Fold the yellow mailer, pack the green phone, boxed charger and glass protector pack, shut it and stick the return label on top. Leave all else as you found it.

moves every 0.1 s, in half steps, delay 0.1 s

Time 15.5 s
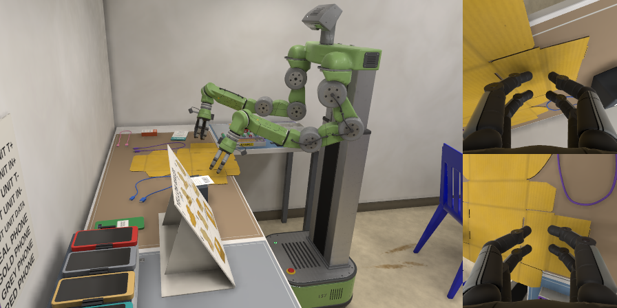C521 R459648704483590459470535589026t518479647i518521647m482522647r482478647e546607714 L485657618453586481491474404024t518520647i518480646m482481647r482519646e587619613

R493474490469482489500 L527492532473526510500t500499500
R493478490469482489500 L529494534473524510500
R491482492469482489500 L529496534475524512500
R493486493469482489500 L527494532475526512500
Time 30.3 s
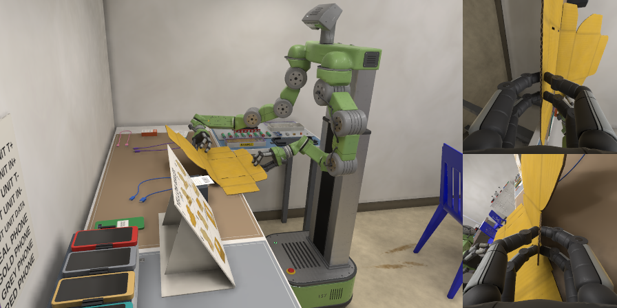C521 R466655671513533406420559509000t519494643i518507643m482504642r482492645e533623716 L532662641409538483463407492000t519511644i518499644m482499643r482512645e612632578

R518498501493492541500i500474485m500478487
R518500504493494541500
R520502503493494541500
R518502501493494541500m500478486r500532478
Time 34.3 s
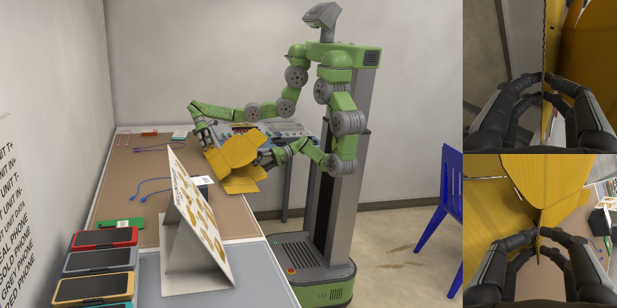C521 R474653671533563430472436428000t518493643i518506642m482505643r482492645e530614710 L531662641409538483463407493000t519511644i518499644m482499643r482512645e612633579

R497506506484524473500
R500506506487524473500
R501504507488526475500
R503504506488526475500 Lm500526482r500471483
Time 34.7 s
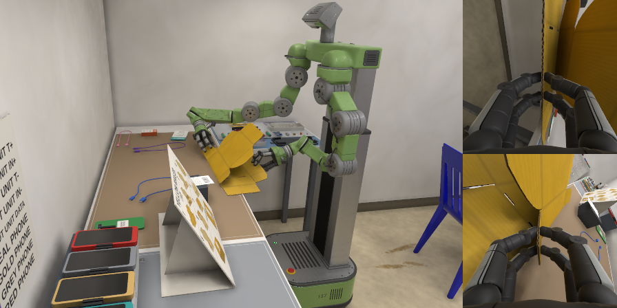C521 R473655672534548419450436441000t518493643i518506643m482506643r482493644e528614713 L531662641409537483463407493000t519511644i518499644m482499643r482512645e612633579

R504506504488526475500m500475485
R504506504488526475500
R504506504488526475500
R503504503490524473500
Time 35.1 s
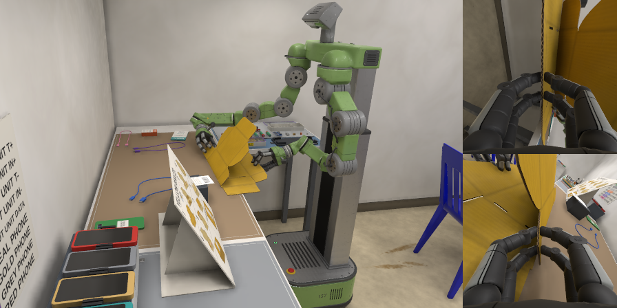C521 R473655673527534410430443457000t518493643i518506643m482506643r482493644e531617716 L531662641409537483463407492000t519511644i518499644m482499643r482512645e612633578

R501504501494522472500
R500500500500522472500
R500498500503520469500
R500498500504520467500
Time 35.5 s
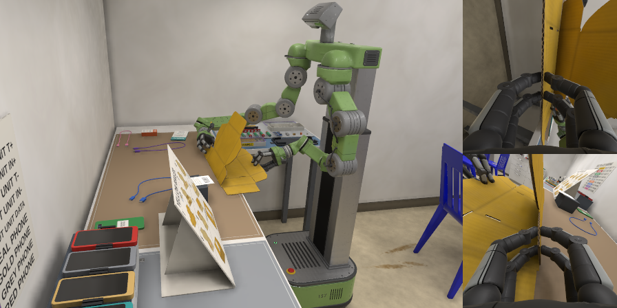C521 R473656673518525405414457472000t518493643i518506643m482506643r482493644e534619717 L531662641409537483463407493000t519511644i518499644m482499643r482512645e612633578

R501498499504520467500
R501498499504520470500
R501496499505522472500
R504496499507524473500
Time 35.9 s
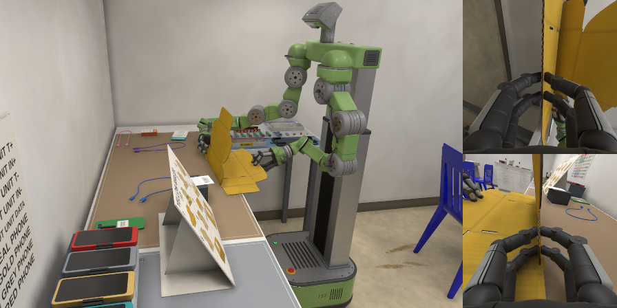C521 R473656673511522403403479484000t518493643i518506643m482506643r482493644e538620717 L531662641409537483463407493000t519511644i518499644m482499643r482512645e612633578

R506496497507526473500
R506496497507524476500
R504498499507514484500
R503498500503506494500
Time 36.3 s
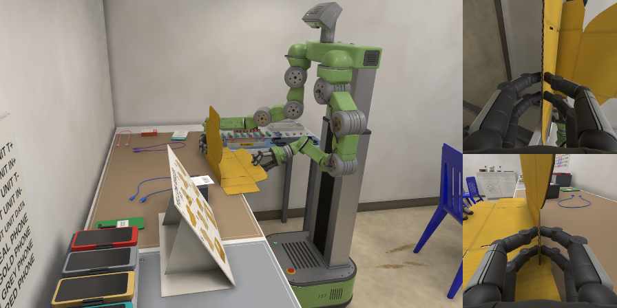C521 R473655673499525403400499501000t518493643i518506643m482506643r482493644e546622716 L531662641409537483463407493000t519511644i518499644m482499643r482512645e612633578

hold
hold
hold
R500500503 L499500504 B499500501
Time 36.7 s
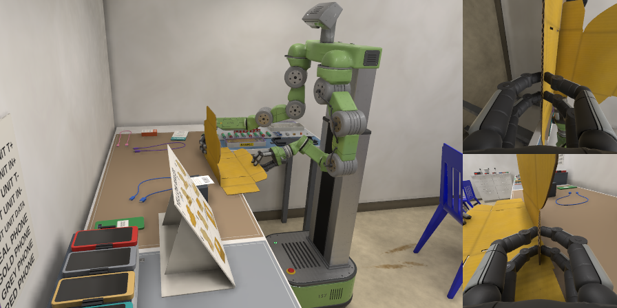C521 R473655673497525403400502504000t518493643i518506643m482506643r482493644e547622715 L531662641409537483463407493000t519511644i518499644m482499643r482512645e612633578

R497500509 L494500506500502500500 B498501504
R493498516503502500500 L490498510500504500500 B496502507
R492498523503504500500 L487498513499506499500 B494503510
R490498527504506501500i500479490r500533474 L483498517499506499500 B492503512
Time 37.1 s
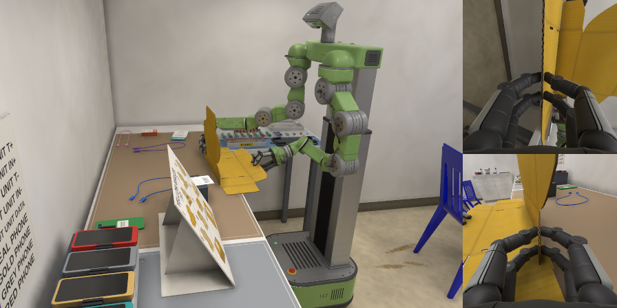C521 R472655673497525403400503503000t518493643i518506643m482506643r482493644e547621715 L531662641409537483464407493000t519511644i518499644m482499643r482512645e614633579

R488498533503506503500 L480500520500506500500 B491503515
R485498538501508501500 L476500524500508500500m500525483 B489504517
R482500544503508500500 L472500526500508500500 B488504520
R481500545503508500500 L469498529500510500500 B487505521
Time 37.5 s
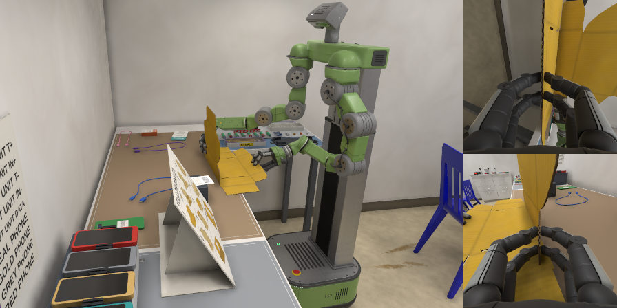C521 R473655673497525403400502504000t518493643i518506643m482506643r482493644e547621715 L531662641409537483463407493000t519511644i518499644m482499643r482512645e622635583

R478498548503508500500 L468498530500510500500 B487505523
R476498550503510500500 L465498533499510499500 B486506523
R477498553504510501500 L465498533499510499500 B485505524
R478500554503510503500 L465498533500510500500 B485505524
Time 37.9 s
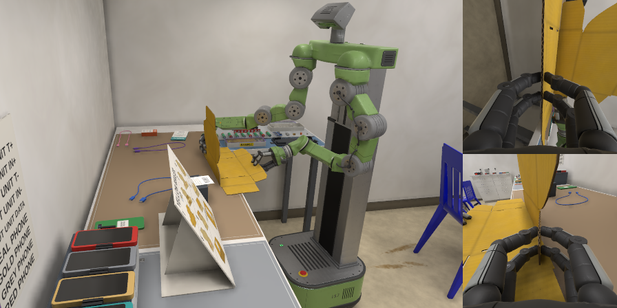C521 R472655673497525403400503504000t518493643i518506643m482506643r482493644e546619714 L531662641409537483463407493000t519511644i518499644m482499643r482512645e632637588

R478498554501510501500 L465498533500510500500 B485505525
R478500554503510500500 L465500533499512499500 B485506524
R478498551504510501500 L466500531500512500500 B486506524
R479498547504508501500 L469500529500510500500 B487505522
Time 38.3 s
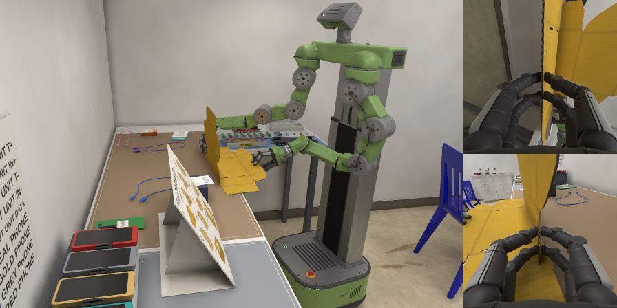C521 R473655674497525403400502504000t518493643i518506643m482506643r482493644e546618713 L531662642409537483464407493000t519511644i518499644m482499643r482512645e640638595

R481498543503508500500 L471498527501508499500 B488505521
R482500541503508500500 L472498526500508497500 B488504519
R485500536503508500500 L478500523499508499500 B490504517
R488498530504506501500 L482500519500506500500 B491503515
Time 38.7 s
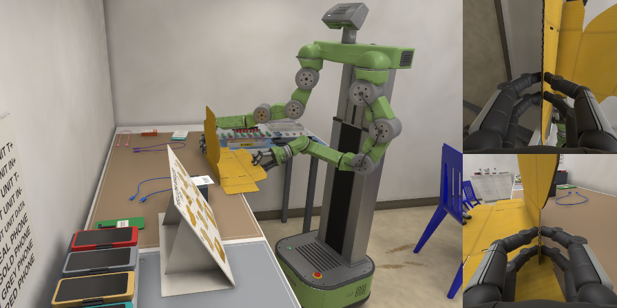C521 R473655674497525403400502504000t518493643i518506643m482506643r482493644e545616712 L531662641409537483463407493000t519511644i518499644m482499643r482512645e646639600

R490498524504504501500 L485500516500506500500 B493503512
R493500518 L487498510 B494502509
R496500513501502501500 L493498507 B496502506
Rt500514493i500478489m500475484r500534473 L496498504 B498501504
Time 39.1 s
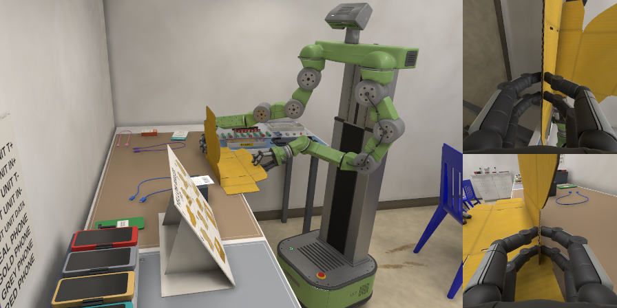C521 R473655674497525403400502503000t518493643i518506643m482506643r482493644e545615712 L532662641409537483464407493000t519511645i518499644m482499643r482512645e649640603

R501498501
R501498499
hold
hold
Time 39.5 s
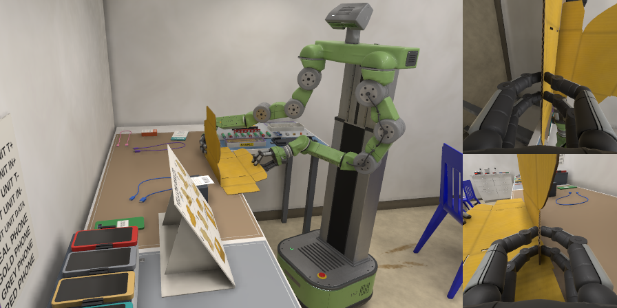C521 R473655673497525403400502504000t518493643i518506643m482506643r482493644e545615712 L532662641409537483464407493000t519511645i518499644m482499643r482512645e649640604

hold
R501498501501498501500t500509495i500485493m500481489r500528479 L503498500500500500500
R500498503503494500500t500506497i500490496m500486492r500523484
Rt500504499i500493498m500489494r500519488e490498502
R503498500504498501500t500503499i500494499m500490495r500517490
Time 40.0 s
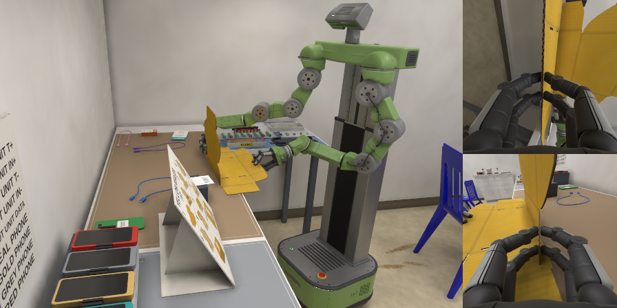C521 R473655674499525403400502502000t518493643i518507643m482506644r482493644e543614713 L532662641409537483464407492000t519511645i518499644m482499643r482512645e649640604

Rt500502500i500494499m500491496r500515491
R503496494t500501500i500495499m500492496r500514492 L501498499
R501498479500494503500t500499500i500495498m500493497r500511493
R501500462499486501500t500499501i500497499m500495498r500509495
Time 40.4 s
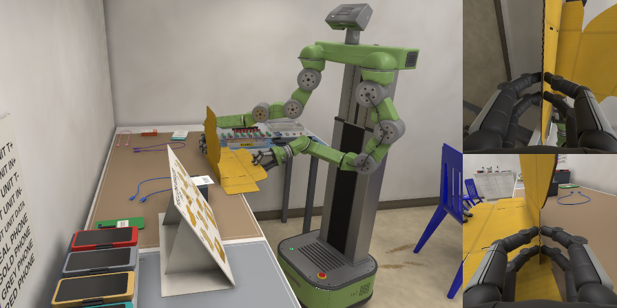C521 R473655673500526403400502501000t518493644i518508645m482507644r482493644e543615712 L532662641409537483464407493000t519511644i518499644m482499643r482512645e649640604

R501502453497484503500t500498501i500498499m500497499r500507496
R501502450497486503500t500499500i500498499r500508496 Li500529480r501470483
R508502452496494501500t500502499i500496498m500497499r500505498e498512479
R514502452494502500500t500502499i500496498 Lr501469482
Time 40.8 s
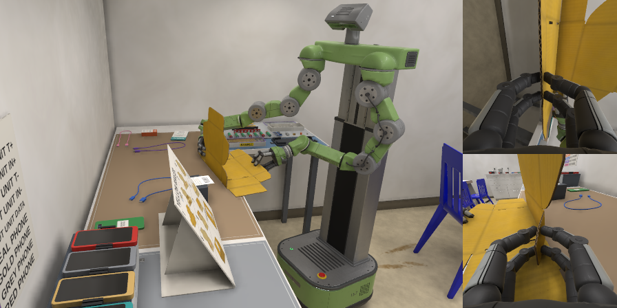C521 R472656666508524403400500492002t518491645i518508644m482507644r482492644e538613710 L532662641409537482464407492000t519511644i518498644m482499644r482512646e649640604

R515504467496506501500t500495501i500503500m500504501r500498500 Lr501468481
R515504481499506501500t500484502i500515502m500516503r500485502
R513504493501504501500t500477502i500523502m500524503r500477502
R511500497501506501500t500482501i500521502m500521502r500479502 Lt499481490i501531479
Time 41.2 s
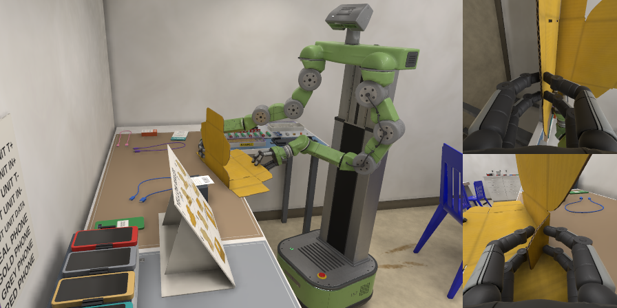C521 R475656659505522403400500495021t518481646i518517645m482516645r482484645e542617706 L532662641409537481464407492000t519510644i518498644m482499644r482512646e649641604

R510498498500506503500i500516501
R511498500500506503500i500510500r500494500
R510496498501506501500
R510498498501506501500i500502500
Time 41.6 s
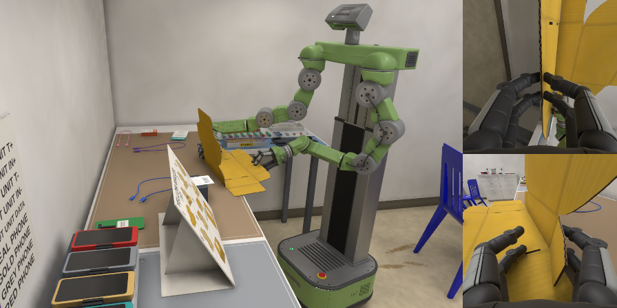C521 R476656659502522403400498498054t518468647i518537647m482532647r482468647e547620706 L532662641409537482464407492000t518511644i518498644m482499644r482512646e649640604

R510498498503504503500i500499500
R510500498503504503500i500497500
R510500498501506501500i500495500
R511500497500506503500i500494500
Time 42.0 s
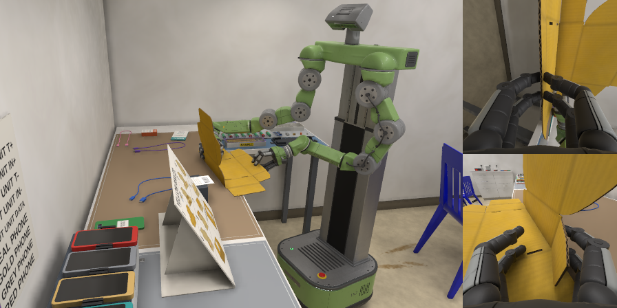C521 R477657659497525403400497502057t518467647i518540647m482534647r482467646e552622705 L532662641409537483464407493000t518511644i518498644m482499644r482512646e649640604

R511500497500506503500i500493500
R511498497501504501500i500493500m500498500
R510498498501504501500i500493500
R511500497503506503500t500496500i500497500m500501500r500496500
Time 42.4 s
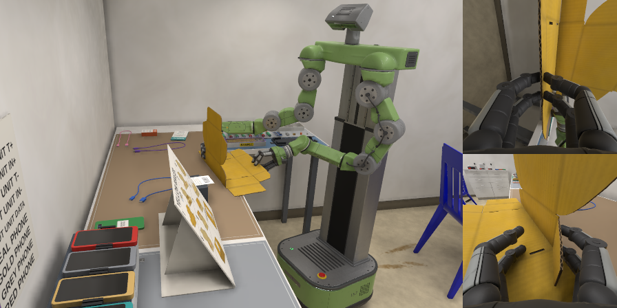C521 R478656659493525404400496506053t518467647i518536647m482535647r482467646e556624704 L532662641409537482464407493000t518510644i518498644m482499644r482512646e649640604

R513500496501508501500t500490500i500504500m500507500r500491500
R513500493501510499500t500489500i500507500m500510499r500490500
R511500491501512499500t500493500i500506500m500509499
R510500493501512499500i500504500m500505500
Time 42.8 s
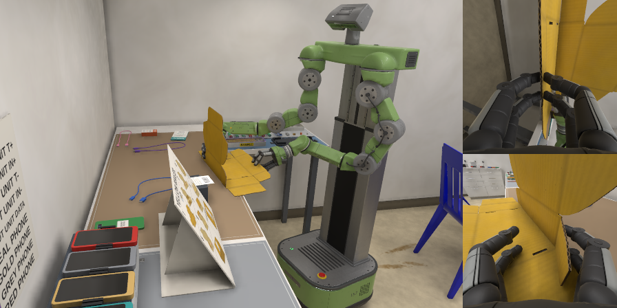C521 R480657658486526405401495513070t518457647i518543647m482543647r482459647e562626703 L532662641409537483464407493000t518511644i518498644m482499644r482512646e649640604

R510498493500512500500m500501500
R510498493500512500500m500498500
R511498494500512500500i500498499m500497500
R511500494501510499500m500496500
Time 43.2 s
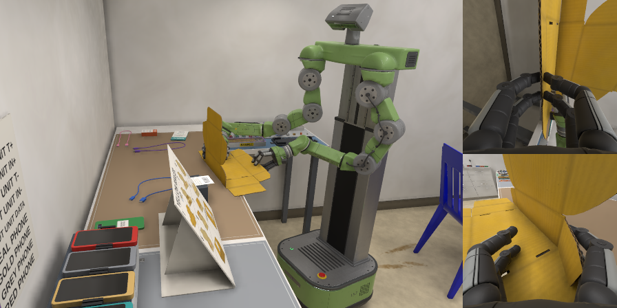C521 R481657657478527406402496522076t518456647i518548647m482547646r482457646e569628701 L532662641409537482464407493000t518510644i518498644m482499644r482512646e649640604

R507508496500506500500i500496500
R506518497i500495500m500495500
R504524499500500500500i500494500m500494500
R504528499i500493500m500493500 Lt500481491m501526482r501468480
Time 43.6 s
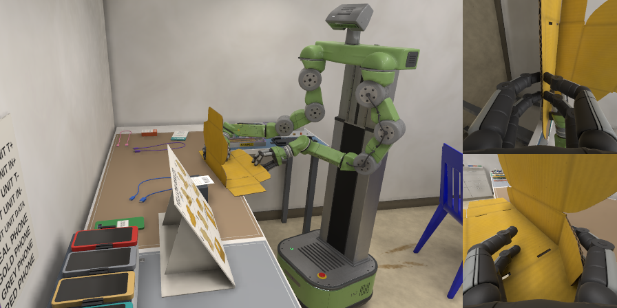C521 R482658656474527407403496526075t518456647i518547646m482547646r482456646e573629700 L532662641409537482464407493000t518510644i518498644m482499644r482512646e649640604

R506534497
R507542499i500494500m500494500
hold
R508542497m500494500r500502501
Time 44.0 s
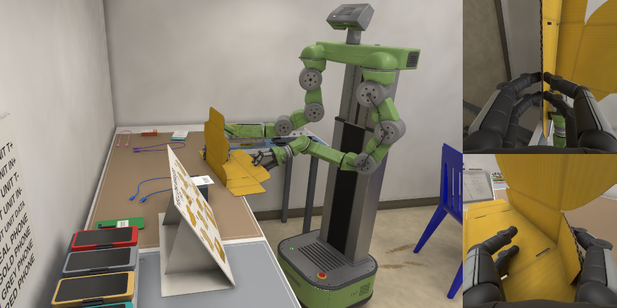C521 R481659657474525407404497526072t518456647i518544646m482544646r482454646e571629701 L532662641409537482464407492000t519510645i518498644m482499644r482512646e649640604

Ri500496501
Rr500503502
Lt499486493i500524485m500520487r500475486
Ri500497500r500504502 Lt500495498i500509496m500507496r500491496
Lt500501500i500499500m500499500r500501500
R510540496r500504502 Lt500501500m500499500r500501500
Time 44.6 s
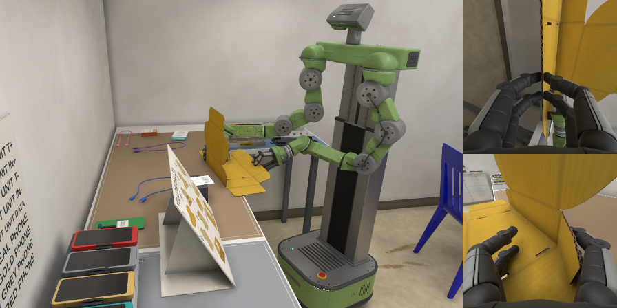C521 R481659657474525407404499526071t518456647i518543647m482544647r482454646e571629701 L532662641409537482464407492000t519511645i518497645m482499644r482512646e649641604

Ri500498500r500504502 Lt500502500i500499500m500499500r500502500
Rm500494500r500504501 Lt500503500i500500499m500500499r500503500
Rr500504501 Lt500501500i500500499m500500499r500501500
Ri500497499 Lt500499500i500501498m500501498
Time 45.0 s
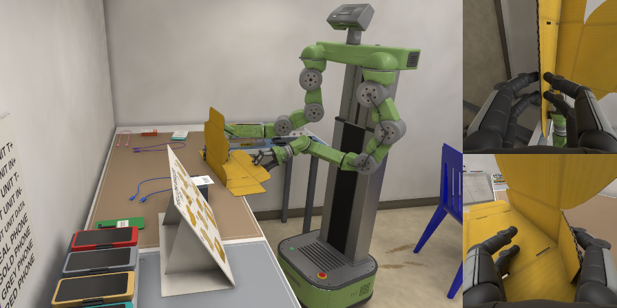C521 R481659657475525407403499526072t518456647i518544647m482545647r482455647e571629701 L532662641409537483464407493004t519513645i518493646m482494645r482514646e649640604

Rm500493500r500505501 Lt500498500i500502498m500502498r500499500
Li500503498m500503498
L496500499501498499500r500501500
Ri500497500 L490492499501488493500r500501500
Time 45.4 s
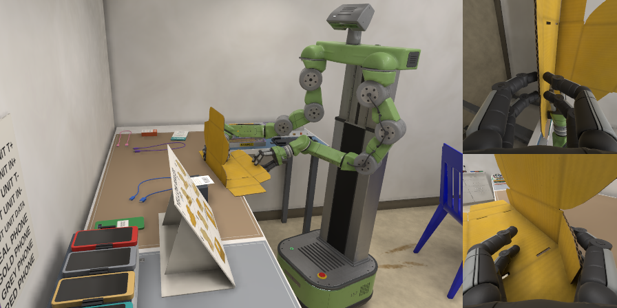C521 R481659657475525407403499526072t518456647i518544646m482545647r482455647e571629701 L532662641409537483464407493004t519512645i518492645m482493645r482514646e649640604

Rm500492500 L484484499503476486500m500503498
L480478497505476477500
Rr500505501 L479476496508482472500t500501500i500504498m500504498
L476474493511490469500m500505498
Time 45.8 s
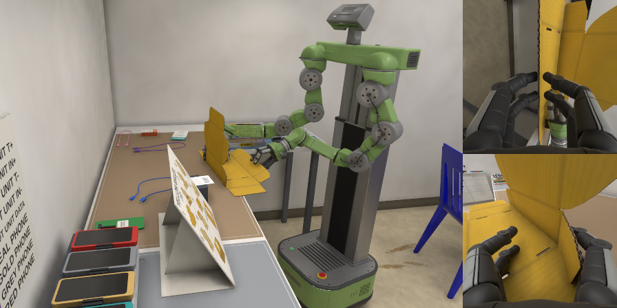C521 R481659657474525407403499526072t518456647i518544646m482545647r482455647e571629701 L531659641416547472455412485005t519512645i518491645m482492644r482515646e643640609

L474474492512496467500t500499500i500506498m500507498r500499500
Rm500491499 L473474490512498465500t500499500i500506498m500508498
L469476489512500465500i500507498
L466476489514500463500m500508498r500499500
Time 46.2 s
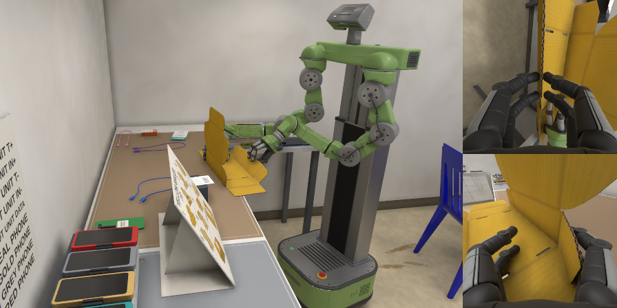C521 R481659657474525407403499526072t518456647i518544646m482545647r482456647e571629701 L527655640430567474437426477003t519511645i518493645m482493644r482515646e634635615

Rr500506501 L465478488514500463500t500501500i500505498m500506498r500501500
L463480486512500465500t500508501i500490500m500491501r500507500
Rm500490499 L460484486514500466500t500510501i500485500m500485501r500508500
L459490485514500466500i500483501m500483501r500507501
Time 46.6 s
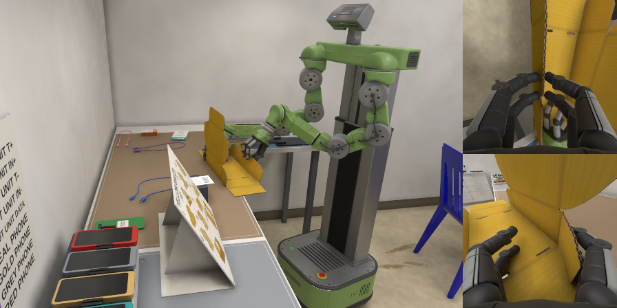C521 R481659657475525407403499526072t518456647i518544646m482545647r482455647e571629701 L522651638449584481421445472011t519516646i518489645m482490645r482518646e620628619

L457496483514500463500t500504501i500487501m500487501
Ri500496500 L453502482514500463500t500502501i500492501m500493501
Rr500506500 L452506481514498466500
L450514479512500467500i500502500m500502500
